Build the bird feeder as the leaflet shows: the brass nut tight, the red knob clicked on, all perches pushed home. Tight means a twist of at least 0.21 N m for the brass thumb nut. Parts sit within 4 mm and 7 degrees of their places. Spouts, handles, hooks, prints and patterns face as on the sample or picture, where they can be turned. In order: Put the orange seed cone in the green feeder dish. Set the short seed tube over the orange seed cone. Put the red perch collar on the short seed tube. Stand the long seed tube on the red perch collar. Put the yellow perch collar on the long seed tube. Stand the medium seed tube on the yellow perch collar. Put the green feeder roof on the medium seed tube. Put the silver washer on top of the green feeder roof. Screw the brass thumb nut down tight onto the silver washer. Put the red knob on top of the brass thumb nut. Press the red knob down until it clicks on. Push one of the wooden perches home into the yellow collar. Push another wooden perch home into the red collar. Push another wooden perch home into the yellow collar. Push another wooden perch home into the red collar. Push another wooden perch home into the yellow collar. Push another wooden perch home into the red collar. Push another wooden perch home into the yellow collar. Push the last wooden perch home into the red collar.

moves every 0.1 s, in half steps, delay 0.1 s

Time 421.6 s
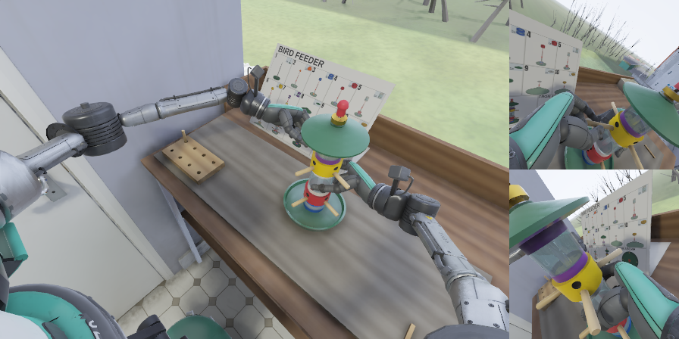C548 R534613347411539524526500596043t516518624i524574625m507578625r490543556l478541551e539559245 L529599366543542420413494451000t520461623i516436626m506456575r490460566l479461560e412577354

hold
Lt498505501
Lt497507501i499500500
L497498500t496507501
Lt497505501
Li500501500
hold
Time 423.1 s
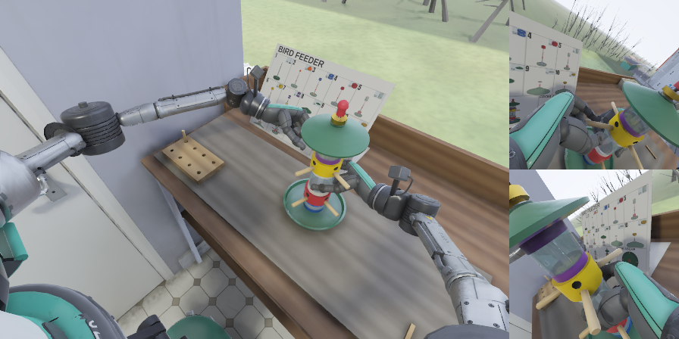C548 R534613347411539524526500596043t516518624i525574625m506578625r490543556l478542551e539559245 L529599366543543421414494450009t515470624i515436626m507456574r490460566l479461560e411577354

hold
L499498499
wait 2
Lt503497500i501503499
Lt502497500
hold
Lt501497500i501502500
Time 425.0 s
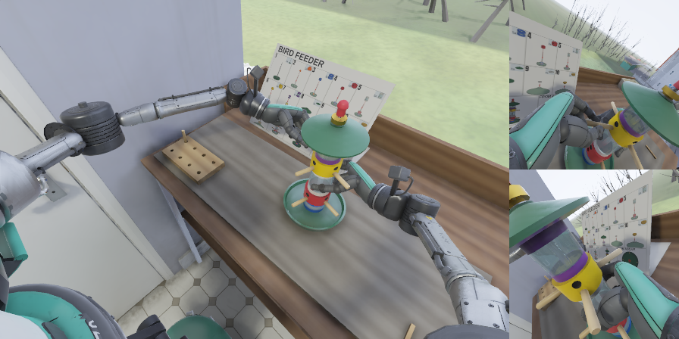C548 R534613347411539524526500597043t516518624i525574625m506578625r490543556l478542551e539560245 L529599366543543421414494450000t519460624i517438626m507456574r490460566l479461560e411577354

Lt500504501
Lt500504501
Lt499502501i500502500
Lt499500500
Lt500498500
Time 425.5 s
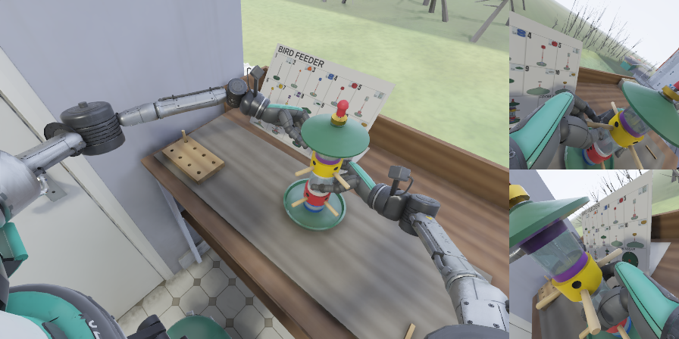C548 R534613347411539524526500597043t516518624i525574625m506578625r490543556l478542551e539559245 L529599366543543421414494450001t519464625i518439625m507456574r490460566l479461560e411577354

Li501502499
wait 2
L499500499497500500500t499501500i500502500
L499500499496500498500t499502500
L499502499494500500500
L499502499494500500500t500500499
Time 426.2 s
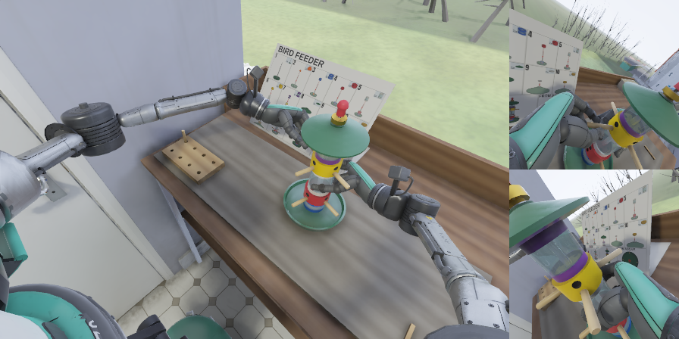C548 R534613347411539524526500597043t516518624i525574625m506578625r490543556l478542551e539559245 L529599366544541420414494450001t518464625i518440625m507456574r490460566l479461560e411578354

Lt500498499
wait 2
Lt501497500
hold
Rt504547480m500477493
L500498497
Lt501497499i501502499
Lt501499500
hold
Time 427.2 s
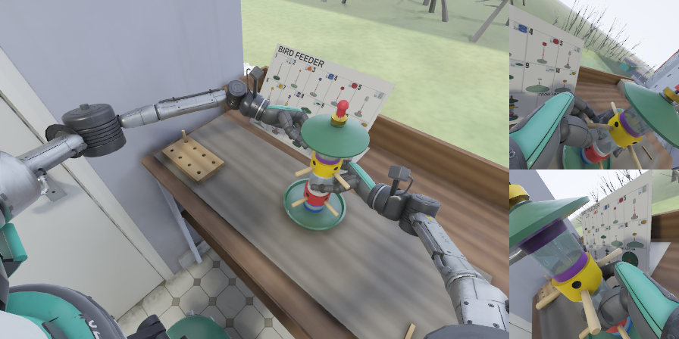C548 R534613347411539524526500596043t516518624i525574625m507578625r490543556l478542551e539559245 L528600366544539419414492450000t518463625i519441625m506456574r490460566l479461560e411578354

hold
Lt501492498
hold
Lt501493498
Lt501495498
Lt501496499i500504500
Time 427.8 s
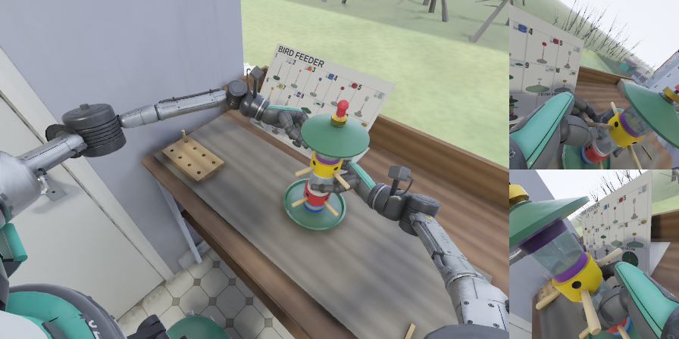C548 R534613347411539524526500596043t516518624i525574625m507578625r490543556l478542551e539559245 L528600366544539419414493450000t519460625i519440625m507456574r490460566l479461560e411578354

Lt501497499i501504499
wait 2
Lt501497499
Lt502497499i500503499
hold
Lt503497499
Lt501498499i500502499
Lt500499500i500501500
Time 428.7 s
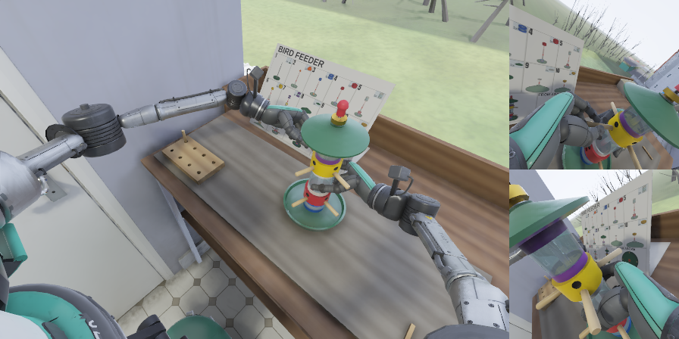C548 R534613347411539524526500596043t516518624i525574625m507578625r490543556l478542551e539559245 L529600366544539419414493450000t521460624i520440625m507456574r490460566l479461560e411578354

L499498499t498501500i500499500
Lt498502500i500499500
Lt499503500i500498500
Lt500504500i500497500
Lt500504500i500496500
Lt499507500i499498500
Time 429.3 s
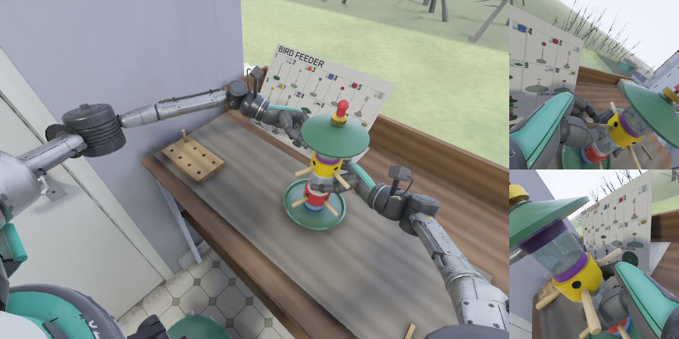C548 R534613347411539524526500596043t516518624i525574625m507578625r490543556l478542551e539559245 L529599365544539419414492450001t520463624i520438625m506456574r490460566l479461560e411578354

Lt497506500i497500500
L500498503t496504500i496501500
L498498504t497502500
L498498504t498501500i498500500
hold
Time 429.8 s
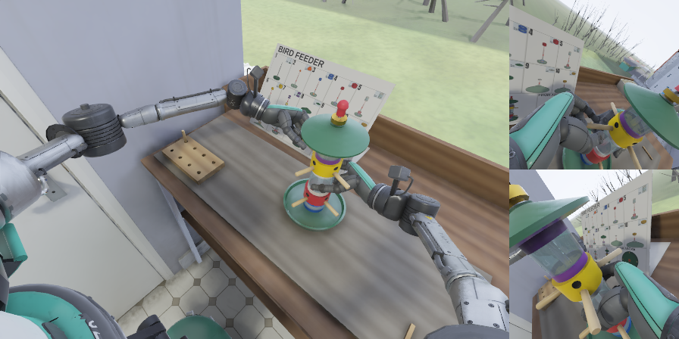C548 R534613347411539524526500596043t516518624i525574625m507578625r490543556l478542551e539559245 L529599366544539419414492450008t516470624i517436625m506456574r490460566l479461560e412578354

L499500501i499500500
Rt505547480 L499500501
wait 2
L499502501494498497500
L497506500490496495500
L499506499490498495500
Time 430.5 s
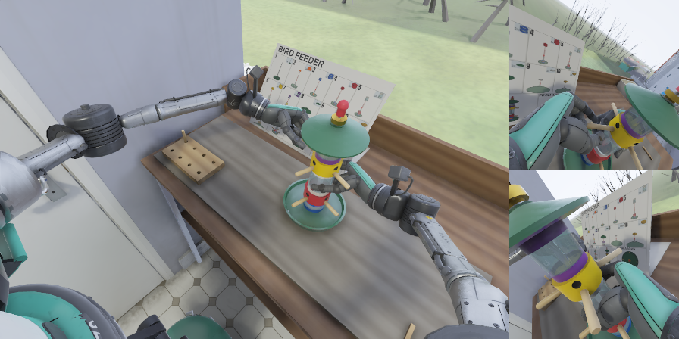C548 R534613347411539524526500596043t516518624i525574625m507578625r490543556l478542551e539559245 L528600367544538419414493450009t515470624i515436625m507456574r490460566l479461560e412579354

L499504499493498495500
hold
L499500499
hold
Rt506547480i496476494
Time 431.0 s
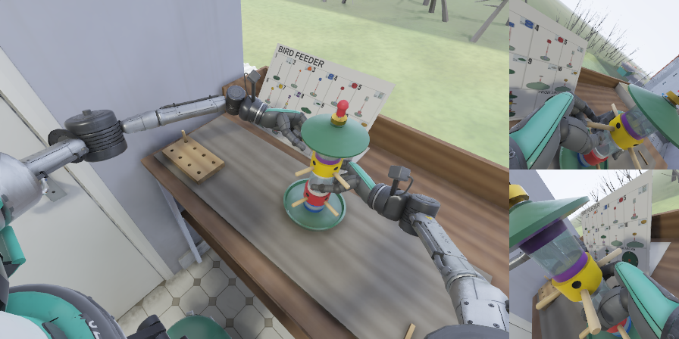C548 R534613347411539524526500597043t516518624i524574625m507578625r490543556l478542551e539559245 L529601366547532418415492449009t515470624i515436625m507456574r490460566l479461560e411581353

hold
hold
Lt502497500i501501500
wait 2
Lt501497500i501502500
Lt501497500
Lt501496500
Lt501496500i501502500
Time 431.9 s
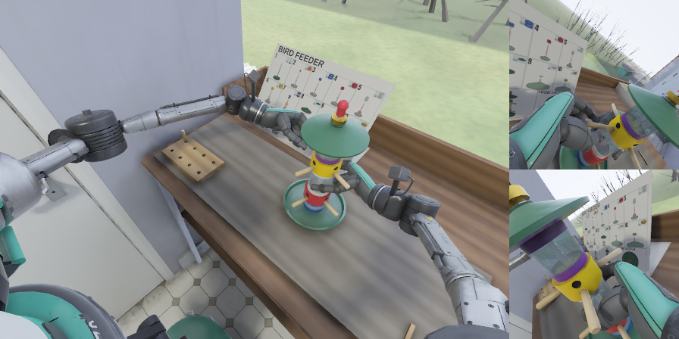C548 R534613347411539524526500597043t516518624i524574626m507578625r490543556l478542551e539560245 L529601366547532418415492449004t517466624i517438625m507456574r490460566l479461560e411581353

Lt501496500i501502500
Lt501495499i501502500
Lt501494498i501503499
hold
Lt501494498
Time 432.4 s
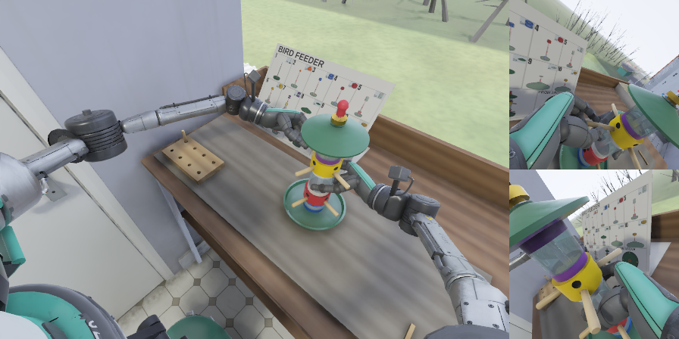C548 R534613347411539524526500597043t516518624i524574626m507578625r490543556l478542551e539560245 L529601366547532418415492449000t519462624i518440626m506456574r490460566l479461560e411581353

hold
L499498499i500504499
L499496499
L496494498503500500500
L494494497506498500500
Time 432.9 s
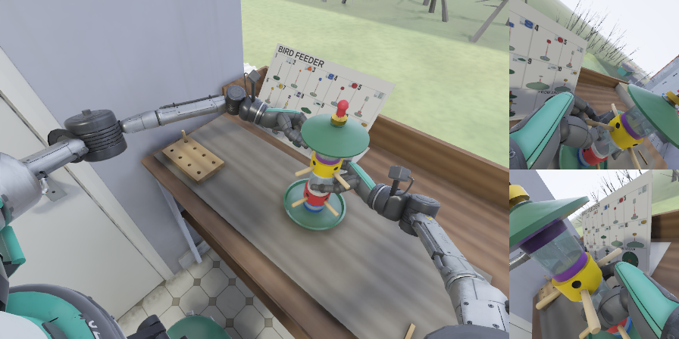C548 R534613347411539524526500597043t516518624i524574626m507578625r490543556l478542551e539560245 L529600366547532418415492448000t519461624i519439626m506456574r490460566l479461560e411581353

L496494496
hold
hold
L499498499501500501500
hold
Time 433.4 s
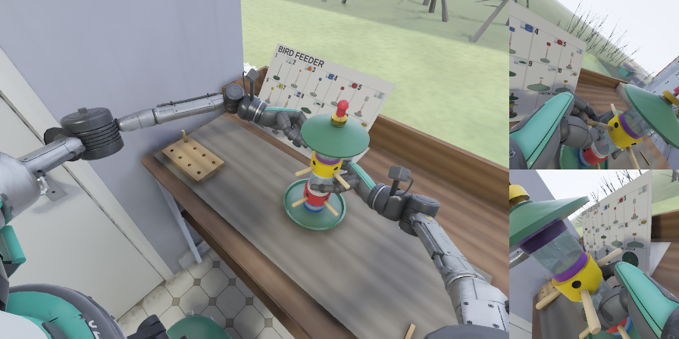C548 R534613347411539524526500597043t516518624i524574626m507578625r490543556l478542551e539560245 L528599366548534419415494447000t519460624i519439626m506456574r490460566l479461560e409580354

hold
hold
Rt505547480 L499500499
L499500499501500499500
L499500496
